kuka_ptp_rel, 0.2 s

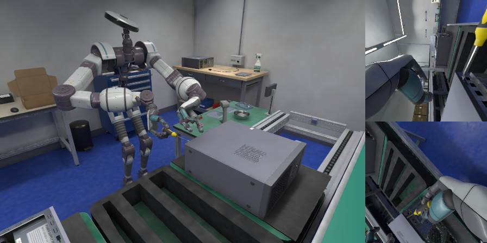R joints 84 51 -78 110 19 -72 -127, 831 -245 1014, 100 8 -5, -2 -35 -94, 14, tips 21 40 153, 34 73 154, 9 75 154. L joints 91 -8 -45 35 -89 28 72, 1054 -262 1109, 83 -28 -48, 13 94 -32, 24, tips 21 -27 153, 22 -89 155, 9 -54 93. Torso joints 495. Base. Camera 1582 -840 1496, -66 63 -41, 69 72 -1

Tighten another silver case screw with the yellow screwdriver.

R: PTP_REL {A1 0.02, A2 0.20, A3 0.14, A4 0.08, A5 0.45, A6 0.25, A7 -0.01}
R: GRIP(0.6)
L: PTP_REL {A1 0.01, A2 -0.01, A3 -0.15, A4 0.11, A5 -0.16, A6 -0.08, A7 0.25}
L: GRIP(23.7)
